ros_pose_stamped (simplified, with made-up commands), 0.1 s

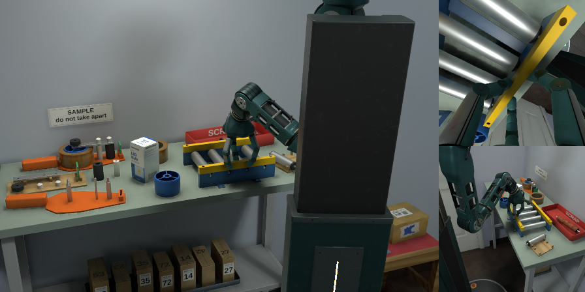R 271 233 71, 0 0 -100, -93 -36 0, 37, tips 0 -8 153, 31 18 155, -31 18 154. Base. Camera -1199 275 743, 92 1 -39, 2 -100 1
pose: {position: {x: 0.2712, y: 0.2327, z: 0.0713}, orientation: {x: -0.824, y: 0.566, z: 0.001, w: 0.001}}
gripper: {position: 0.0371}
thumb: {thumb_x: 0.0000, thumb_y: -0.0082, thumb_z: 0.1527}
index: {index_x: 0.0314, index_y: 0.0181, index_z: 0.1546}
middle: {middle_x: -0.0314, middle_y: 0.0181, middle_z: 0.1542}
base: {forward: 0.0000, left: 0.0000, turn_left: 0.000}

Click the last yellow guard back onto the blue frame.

pose: {position: {x: 0.2714, y: 0.2329, z: 0.0730}, orientation: {x: -0.825, y: 0.566, z: 0.002, w: 0.003}}
gripper: {position: 0.0374}
thumb: {thumb_x: 0.0000, thumb_y: -0.0092, thumb_z: 0.1527}
index: {index_x: 0.0323, index_y: 0.0181, index_z: 0.1546}
middle: {middle_x: -0.0324, middle_y: 0.0181, middle_z: 0.1542}
